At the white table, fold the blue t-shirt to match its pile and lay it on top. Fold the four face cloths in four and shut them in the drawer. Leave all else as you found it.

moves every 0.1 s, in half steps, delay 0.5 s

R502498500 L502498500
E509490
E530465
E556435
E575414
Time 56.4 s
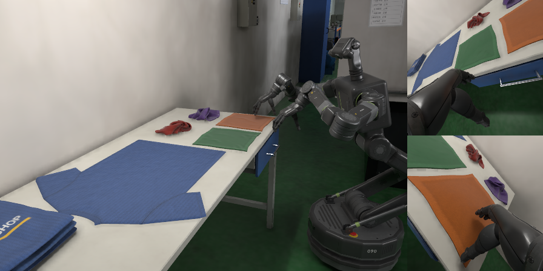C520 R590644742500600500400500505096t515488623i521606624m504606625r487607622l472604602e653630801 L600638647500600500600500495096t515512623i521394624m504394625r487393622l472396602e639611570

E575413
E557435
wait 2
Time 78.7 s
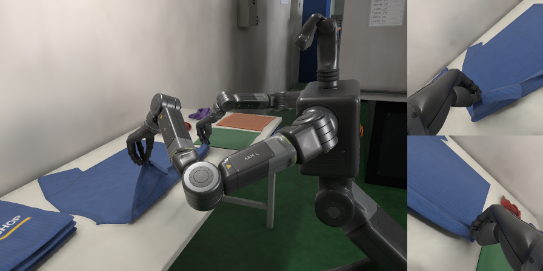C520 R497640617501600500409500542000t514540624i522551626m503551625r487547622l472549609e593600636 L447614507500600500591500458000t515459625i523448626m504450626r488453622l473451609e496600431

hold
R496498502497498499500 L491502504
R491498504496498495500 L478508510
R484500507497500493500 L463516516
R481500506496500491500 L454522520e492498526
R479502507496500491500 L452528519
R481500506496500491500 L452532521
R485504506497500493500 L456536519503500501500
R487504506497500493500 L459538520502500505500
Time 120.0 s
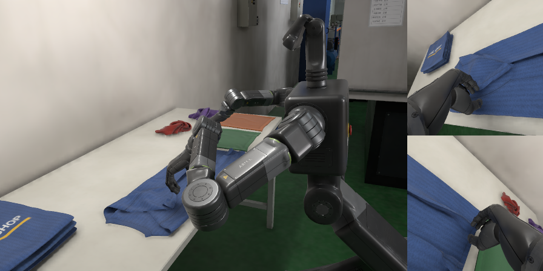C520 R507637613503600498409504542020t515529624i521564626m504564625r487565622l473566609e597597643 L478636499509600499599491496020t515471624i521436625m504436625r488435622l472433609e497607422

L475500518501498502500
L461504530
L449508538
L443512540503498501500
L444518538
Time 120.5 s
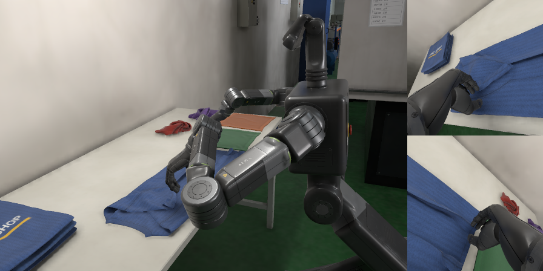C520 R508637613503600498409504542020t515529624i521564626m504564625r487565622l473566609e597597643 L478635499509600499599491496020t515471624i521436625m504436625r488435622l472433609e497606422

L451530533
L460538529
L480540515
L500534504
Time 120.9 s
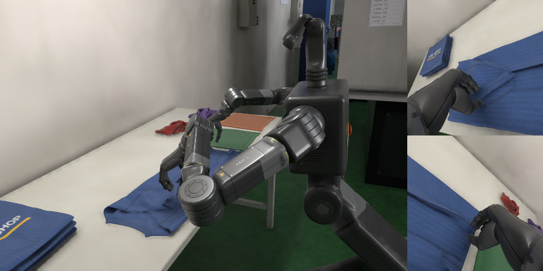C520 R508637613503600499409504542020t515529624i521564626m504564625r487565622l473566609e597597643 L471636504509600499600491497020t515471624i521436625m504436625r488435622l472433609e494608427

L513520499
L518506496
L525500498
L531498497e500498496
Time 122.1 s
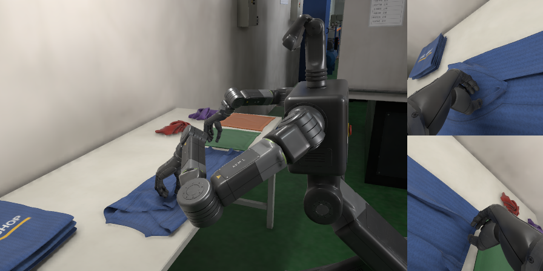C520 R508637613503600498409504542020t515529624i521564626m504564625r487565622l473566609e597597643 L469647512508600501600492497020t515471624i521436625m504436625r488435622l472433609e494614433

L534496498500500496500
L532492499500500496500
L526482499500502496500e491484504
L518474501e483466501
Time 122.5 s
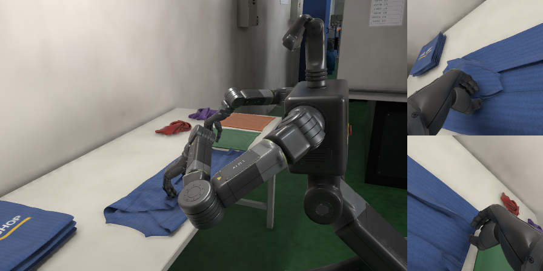C520 R508637613503600498409504542020t515529624i521564626m504564625r487565622l473566609e597597643 L476647512509600500600491497020t515471624i521436625m504436625r488435622l472433609e495615434

L510468498498506501500e479454498
L506466499500508504500e481456497
L504464500501508506500e482456495
L504466498501508506500e485456496
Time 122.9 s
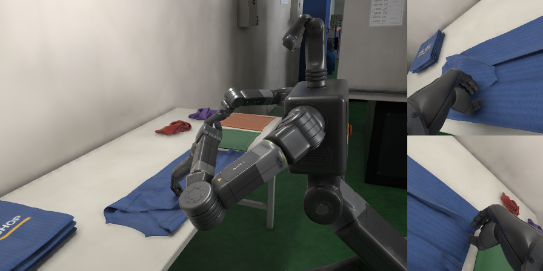C520 R508637613503600498409504542020t515529624i521564626m504564625r487565622l473566609e597597643 L482647512512599500599488497020t515471624i521436625m504436625r488435622l472433609e495615435

L504470498501506506500e489468496
L502478499500504504500
L502488499501504502500
L502494499
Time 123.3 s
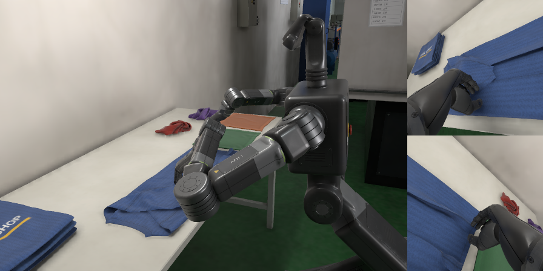C520 R508637613503600498409504542020t515529624i521564626m504564625r487565622l473566609e597597643 L484641512511599499599489494020t515471624i521436625m504436625r488435622l472433609e491608434

hold
hold
L501498497
hold
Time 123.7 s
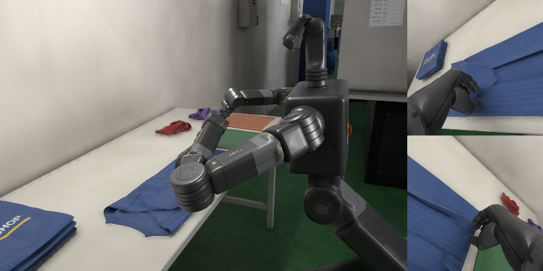C520 R508637613503600498409504542020t515529624i521564626m504564625r487565622l473566609e597597643 L484635512507600499599493489020t515471624i521436625m504436625r488435622l472433609e489602434

B500503493
B501509482
R501496497 B501516468
B502522457
B503528445
B504532435
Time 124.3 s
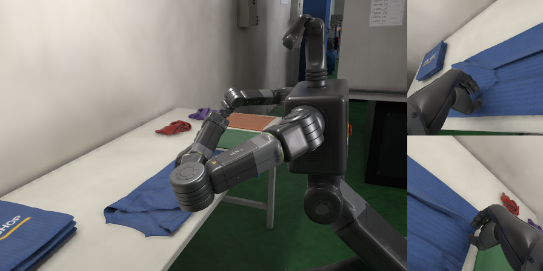C520 R508637613503600498409504542020t515529624i521564626m504564625r487565622l473566609e597597643 L484635512507600500599493488020t515471624i521436625m504436625r488435622l472433609e489602433

B504535429
B505538423
B506540420
B506540419
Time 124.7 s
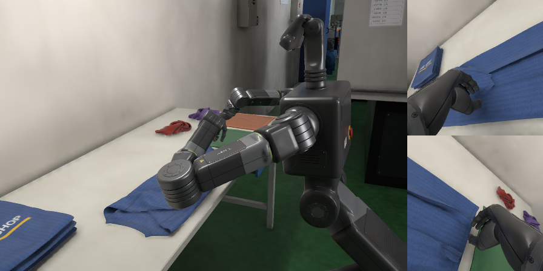C520 R517637615503600498415504553020t515529624i521564626m504564625r487565622l473566609e608597634 L481635518507600499597493476020t515471624i521436625m504436625r488435622l472433609e476602439

B505538423
B504536427
B504533433
B504529440
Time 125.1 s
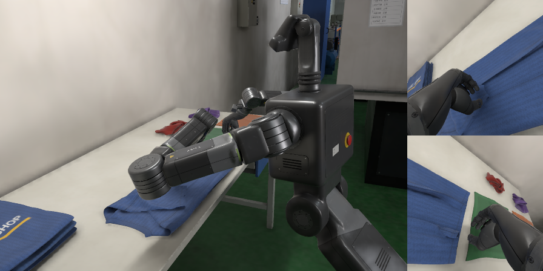C520 R533637616502600497428504570020t515529624i521564626m504564625r487565622l473566609e627597615 L477635529506600497589493456020t515471624i521436625m504436625r488435622l472433609e455602453

B503524452
B502518463
B501512476
B500505489
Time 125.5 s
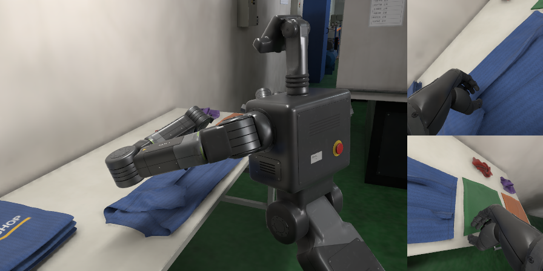C520 R548637614502600497445504583020t515529624i521564626m504564625r487565622l473566609e640597593 L475635540506600496578493438020t515471624i521436625m504436625r488435622l472433609e438602471

hold
hold
hold
hold
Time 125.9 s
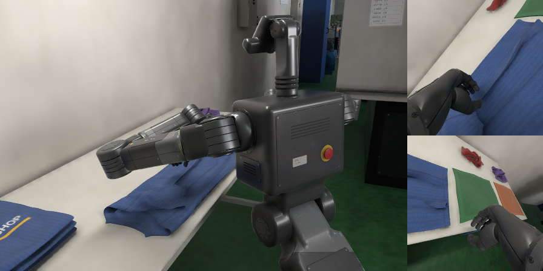C520 R556637612502600497454504589020t515529624i521564626m504564625r487565622l473566609e645597582 L475635547505600495571493430020t515471624i521436625m504436625r488435622l472433609e432602481

hold
R496498495500504500500t500495500i500505500m500505500r500505500l500505500 L495498506502506501500t500506500i500494500m500494500r500494500l500494500
R490498493502508501500t500492500i500508500m500508500r500508500l500508500 L490498515502514501500t500508500i500492500m500492500r500492500l500492500
R483498489502512501500 L485498528502524501500
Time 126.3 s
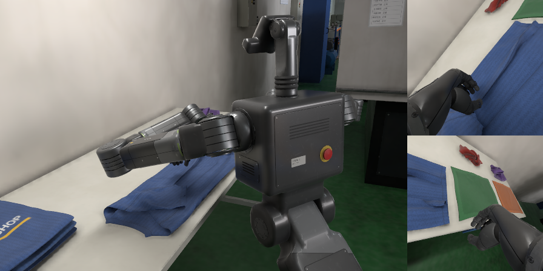C520 R557637611502600497455504589020t515529624i521564626m504564625r487565622l473566609e646597580 L476635547505600495570493429020t515471624i521436625m504436625r488435622l472433609e431602483

R480498487502514501500l500504500 L482498538504528502500
R476496485502516501500 L482498547504532502500
R476496485503518499500 L485498551504532502500
R476498485503520499500 L489498555504532502500
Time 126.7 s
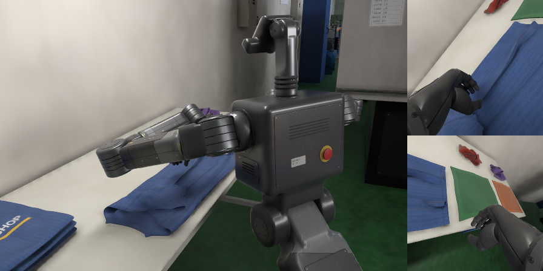C520 R556637611501600497457504590025t515527624i521566626m504567625r487567622l473569609e645597580 L475635548505600496568494427026t515473624i521433625m504433625r488432622l472430610e431601482

R478498486502522501500 L493498557504532502500
R480498487502522501500 L498498560504534502500
R479498489502522501500 L502498562504534502500
R477500488500522500500 L505500564504532500500e508494531
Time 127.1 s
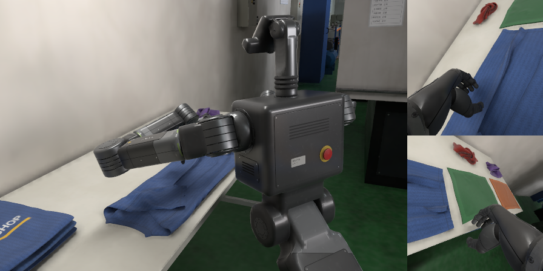C520 R552637609500600498466502594036t515522624i521572626m504572625r487573622l473574609e640599582 L472635557503600496552495415036t515478624i521428625m504428625r488427622l472426609e430600480

R479498489500524500500e454498514 L508500567504532500500
R480498487501524498500e456486515 L510500568503532499500
R480496487503524499500e456478515 L514500573502532501500
R480498487500524500500e454478514 L518502573502532501500
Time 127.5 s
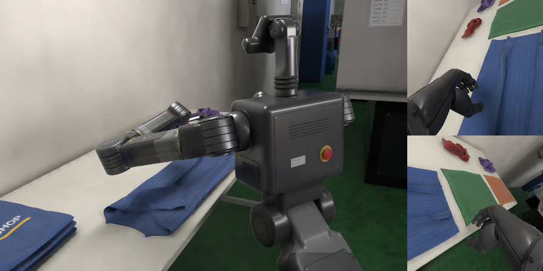C520 R547637607500600499481501598036t515521624i521572626m504572625r487573622l473574609e632601585 L470635569501600497530497405036t515478624i521428625m504428625r488427622l472426609e430600483

R480500490500526500500e454478514 L522502575504532500500
R480500490500528500500e453478512 L525500574504532500500
R481498488500528500500e452478509 L529502574502532501500
R481500488500528500500e453478507 L535502579502532501500
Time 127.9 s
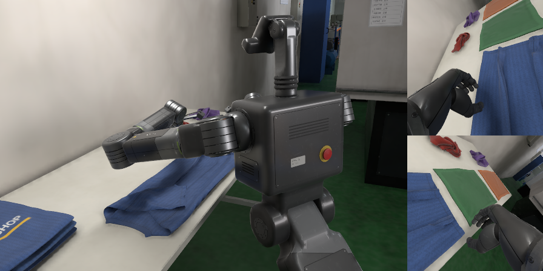C520 R542637604500600500500500600036t515521624i521572626m504572625r487573622l473574609e620600588 L472636586500600499505498400036t515478624i521428625m504428625r488427622l472426609e434598494

R482504491500528500500e454480505 L538506583502532501500
R484514492500528500500e453484503 L541514585500530500500
R487524491500526500500e459488501 L539524581502526501500
R492536494500518500500e475492500 L528536555503518499500
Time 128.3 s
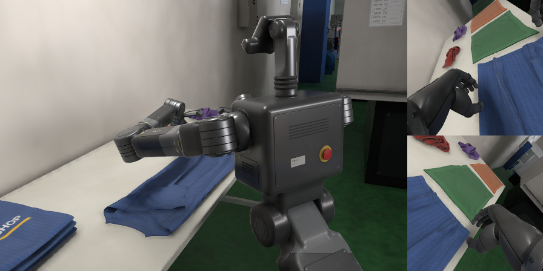C520 R538637602500600500520500598036t515521624i521572626m504572625r487573622l473574609e611595591 L477637602500600500482500402036t515478624i521428625m504428625r488427622l472426609e442598506

R497540496e488494501 L514540525
R501526498e497496501 L501528503
R499508497
hold
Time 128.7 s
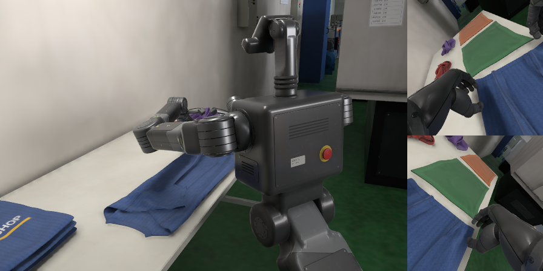C520 R535639601500600500536500593036t515521624i521572626m504572625r487573622l473574609e604592592 L484639617500600499464499407036t515478624i521428625m504428625r488427622l472426609e452597518

hold
L501500498
hold
R501500498 L501500498
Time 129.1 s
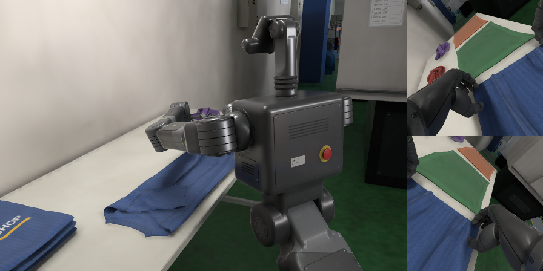C520 R534646601500600500542500591036t515521624i521572626m504572625r487573622l473574609e601591592 L486646623501600500458500409036t515478624i521428625m504428625r488427622l472426609e461599525

R503512499 L502510501499500502500
R504522502 L504522505
R504520502 L505522503
R502510501 L504510502
R501506498 L501504498
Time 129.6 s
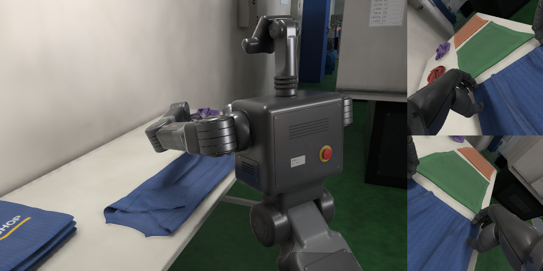C520 R534646601500600500541500591036t515521624i521572626m504572625r487573622l473574609e601591592 L486646623500600500458500409036t515478624i521428625m504428625r488427622l472426609e461599525

R501506498 L499504497
L499504497i500500501
Ri500501500
R501504498500500500500 L501504498
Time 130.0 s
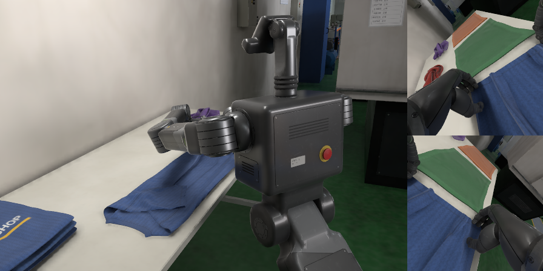C520 R535650601500600500541500591036t515521624i521572626m504572625r487573622l473574609e601593592 L487650623500600500458500409036t515479624i521428625m504428625r488427622l472426609e463601526

Rt500500501 L499506497i500499500
L499506497
R501506498i500502500
hold
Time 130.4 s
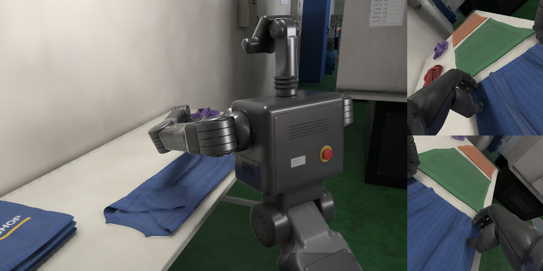C520 R535650601500600500541500591036t515521624i521571626m504572625r487573622l473574609e601593592 L487650624500600500458500409035t515478624i521428625m504428625r488427622l472426609e464601526

R501504498 Lm501499500
Rm501501500
hold
Rt500500499 Lm500499501
Ri501502500
Rt500504499i500499500m500498500r500497500l500498500 Lt500498500i500502500m499502500r500503500l500502500
R500504496i500497500m499496500r500495500l500496500 L498506495t500496500i500505500m499505500r500506500l500504500
R499504493t500504500m499496500r500495500l500495500 L497506492l500505500
R497504489t500503500i500496500m500495500r500495500l500495500 L497506489t500496500i500505500m500505500r500506500l500505500
R497504489t500503500m500495500r500495500l500495500 L495506488t500496500i500505500m500505500r500506500l500505500
R497504489t500503500i500497500r500495500l500495500 L495506488t500496500i500505500m500505500r500506500l500505500
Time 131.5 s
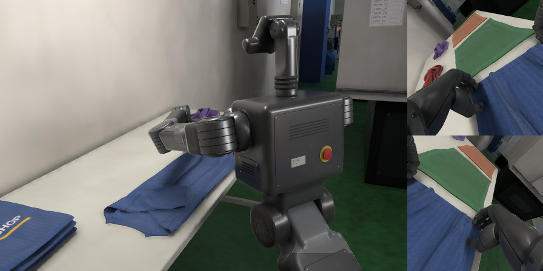C520 R535650601500600500541500591036t515521624i521572625m505572625r487573622l473574609e601593592 L487650624500600500458500409035t515478624i521428625m505428625r488427622l472426609e464601526

R497504489i500497500m500495500r500495500l500495500 L495506488t500496500i500505500m500505500r500506500l500506500
R497504489t500503500i500497500m500495500r500495500l500495500 L495506488t500496500i500505500m500505500r500506500l500506500
R497504489i500496500m500495500r500495500l500495500 L495506488t500496500i500505500m500505500r500506500l500506500
R497504489t500502500m500495500r500494500l500495500 L495508488t500496500i500506500m500505500r500506500l500506500
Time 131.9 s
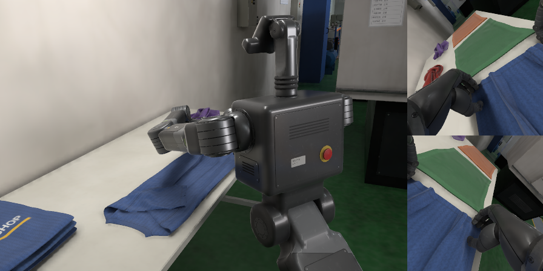C520 R534650601500600501542500591029t515525624i521569625m504568625r487567622l473569609e601593591 L487650623500600501458500409027t515475624i521433625m504433625r488433622l472431609e463601525

R496504487t500502501i500497501m500495500r500494500l500495500 L495508488t500496500i500506500m500505500r500506500l500506500
R496506487t500502501i500496500m500495500r500494500l500495500 L496508487t500496500i500506500m500505500r500506500l501506500
R497504489t500503501i500495500m500495500r500494500l500494500 L496508487t500496500i500507499m500506499r500506499l501506500
R497506492t500505500i500494500m500495500r500494500l500494500 Lt500495500i500508499m500506500l501506500
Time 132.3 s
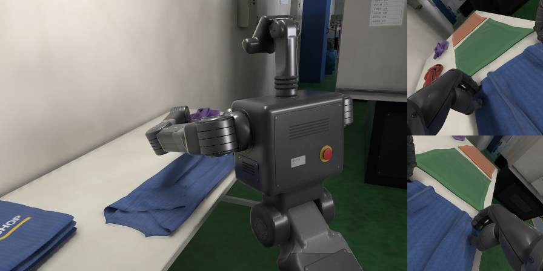C520 R534650599500600501542499591021t515529624i521566625m504563625r487561622l472563609e600593591 L486650622500600500458500409016t515470624i521438626m504439625r487441622l472438610e461602524

Rt500505500m500494500r500495500l500494500 L497508494t500494500i500503499m500506500
R500504496t500506500i500493500m500494500 Lt500498500i500503499m501507500r500501500
Rt500507499i500497499m500493499 Lt501488497i499510497m501505498
Rt500508499m500494499 Lt503471489i498518493m501509495
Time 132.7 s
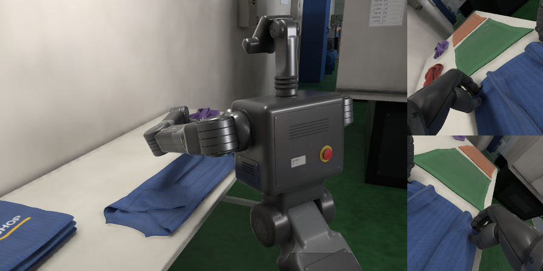C520 R533650598500600501542499591014t515532624i521563626m504557626r487554622l472557609e599594591 L486650620500600501458501409008t515466624i521443626m504444626r487448622l472445610e459602523

Rt501512497i500492498m500495498 Lt506457478i497524488m501512492
R500504496t503527489i499484495m501492495 L497506496t507455475i497526487m501514492
Rt505540478i499477490m502487492 Lt506455475i496526487m502515492
Rt506543475i498476488m502486491
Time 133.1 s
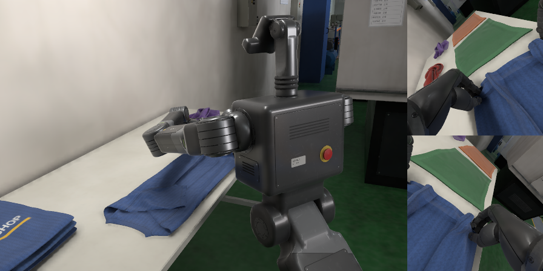C520 R533650597500600501542499591007t515535625i521560626m504552626r487548622l472550610e598594591 L485650620500600501458501409004t514466626i521447626m503448627r487452621l473451610e459602522

Rm502485492
hold
hold
Rt505542476
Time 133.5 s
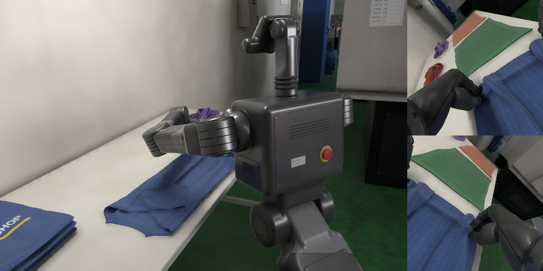C520 R533650597500600501542500591001t515537625i521555626m503551627r487547622l472549609e598594591 L485650619500600500458500409001t515464625i521448626m505448627r487453621l473451610e459602522

R499502497 L498504495
R500492496e495484502 L497494494
R497476492e491462504 L496480491
R494456486i497476489e486440506 L492458485
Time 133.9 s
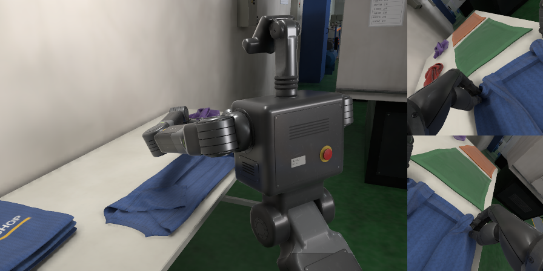C520 R533650597500600500542500591000t516538625i522555626m506551627r487547622l472549609e598594591 L485650619500600500458500409001t514464625i521448626m503449627r487453621l473451610e459602522

R491442477e478428504 L489442478
R488438471501500498500t505542476e470422500 L485436472503500499500
R485440468504500497500i498476488m499483491e463420494 L485438468504500497500
R482444466506500497500e455420488 L483442464506500497500
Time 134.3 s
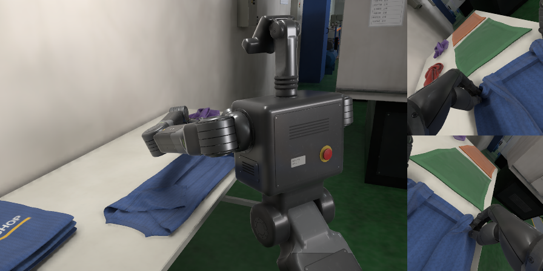C520 R533649597500600500542500591000t516538625i522555626m506552627r487547622l472549609e598593591 L485649619500600500458500409001t514464625i521448626m503448627r487453621l473451610e458602522

R481446463507500495500e453420482 L482446461506500497500
R480446460507500495500t506543475i498475488e448420475 L480448460507500495500
R480446460506500497500e453414469 L482446461507500495500
R480450460506500497500 L483448459506500497500
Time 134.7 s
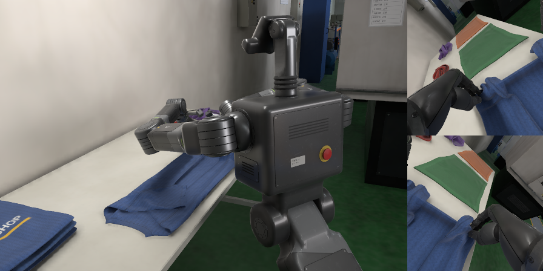C520 R531638593500600501542499591000t516538625i521554626m506552627r487547622l472549609e594579592 L482639615500600501458501409001t514464625i521448626m503449627r487453621l473451610e453599519

R480448460506500497500e455418456 L483446459506500497500
R481452459506500497500e455412447 L481452459505500498500
R481448459508500497500e459412440 L479450458506500497500
R480450456506500497500e468442454 L479448458506500497500
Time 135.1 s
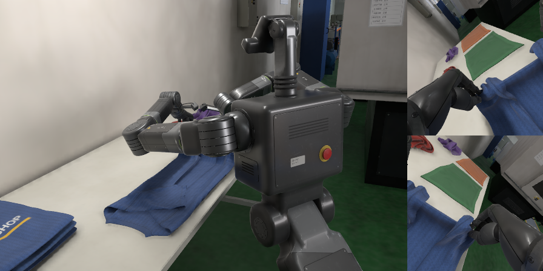C520 R526626584504600507541492591000t516538625i521554626m504551627r487547622l472549609e583558587 L478627606503600507459507409001t514464625i521448626m503448627r487453621l473451610e443596509

R481454459504500497500e468454454 L481456459505500498500
R484462467504500497500e476456456 L485462468505500498500
R491472475e480468465 L491472475
R497486485 L498484486
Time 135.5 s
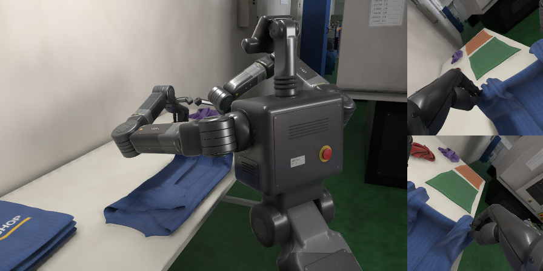C520 R522617577506599511541487590000t516538625i522554626m504551627r487547622l472549609e576545580 L474617599505599511459512410001t514464625i521448626m503448627r487453621l473451610e438594503

R500492496502500501500
L504500500
hold
hold
